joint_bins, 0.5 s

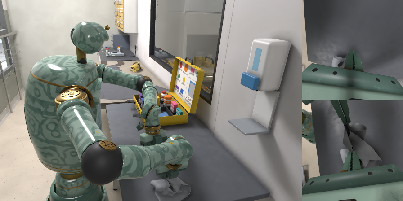R joints 104 75 -113 115 -90 69 -87, 404 -284 72, -6 46 -89, 99 13 1, 3. L joints 89 -8 -96 89 96 -87 56, 389 -167 63, 9 -24 -97, 93 37 0, 2. Torso joints 275. Base. Camera 223 -944 663, 16 91 -38, 99 -16 3

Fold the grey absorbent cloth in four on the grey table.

128 128 128 128 128 128 128 13 129 138 127 141 126 128 128 1 128 128 128 128
